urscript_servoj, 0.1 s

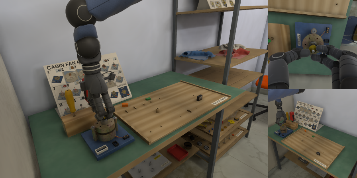R joints 91 9 -113 93 -68 1 -8, 718 89 115, -1 -1 -100, -100 -3 1, 8, tips 0 -17 156, 15 20 158, -15 6 159. Torso joints 895. Base. Camera 193 267 445, 78 -50 -39, -56 -82 -7
servoj([1.5954, 0.1595, -1.9722, 1.6149, -1.1843, 0.0090, -0.1465])
rq_move(242)
set_thumb([0.000, -0.017, 0.156])
set_index([0.015, 0.020, 0.158])
set_middle([-0.015, 0.006, 0.159])
set_torso([0.895])
set_base([0.000, 0.000, 0.0000])

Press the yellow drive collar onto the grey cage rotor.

servoj([1.5923, 0.1628, -1.9723, 1.6172, -1.1802, 0.0068, -0.1488])
rq_move(246)
set_thumb([0.000, -0.017, 0.157])
set_index([0.015, 0.018, 0.159])
set_torso([0.894])
